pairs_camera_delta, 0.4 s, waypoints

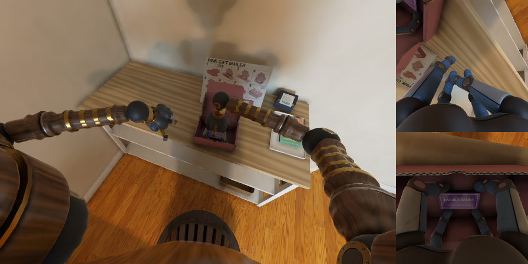R 106 14 950, 0 57 82, -50 -71 49, 86, tips 0 -53 179, 52 0 179, 0 53 179, -53 1 178. L -164 -62 849, 21 4 98, -30 95 2, 0, tips 0 -28 160, 32 -5 189, -1 -36 190, -25 -4 188. Base. Head 8 55. Camera 1608, 0 -57 -82

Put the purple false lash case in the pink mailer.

R: position x=+0 y=+1 z=+1 grip=+15 thumb thumb_x=+0 thumb_y=-7 thumb_z=+1 index index_x=+11 index_y=+2 index_z=+1 middle middle_x=+0 middle_y=+11 middle_z=+1 ring ring_x=-8 ring_y=-1 ring_z=+0 | L: position x=+0 y=+0 z=+0 thumb thumb_x=+0 thumb_y=-1 thumb_z=-1 index index_x=+0 index_y=+0 index_z=+0 middle middle_x=+0 middle_y=+2 middle_z=-1 ring ring_x=-8 ring_y=+0 ring_z=+1 | base forward=+0 left=+0 turn_left=+0.0 | head pan=+0.2 tilt=+0.0
